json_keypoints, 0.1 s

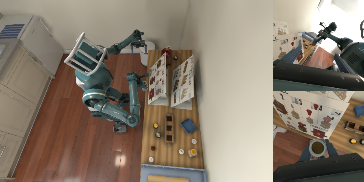R 416 -88 1102, 39 15 -91, 38 -92 2, 45. L 408 213 1172, -2 -100 -7, -96 0 28, 110. Base. Camera 398 -739 2192, -4 49 -87, 99 -9 -10
{"right": {"points": [368.5, -106.0, 1211.0, 403.6, -58.5, 1101.7, 428.1, -118.3, 1102.6]}, "left": {"points": [410.6, 333.0, 1180.3, 346.0, 213.2, 1190.3, 470.7, 213.5, 1153.4]}, "base": [0.0, 0.0, 0.000]}

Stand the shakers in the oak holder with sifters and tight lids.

{"right": {"points": [368.8, -105.6, 1211.4, 405.7, -62.7, 1102.1, 426.6, -113.5, 1103.0]}, "left": {"points": [410.9, 333.2, 1180.0, 346.4, 213.4, 1190.1, 471.0, 213.7, 1153.1]}, "base": [11.2, 35.2, -0.017]}
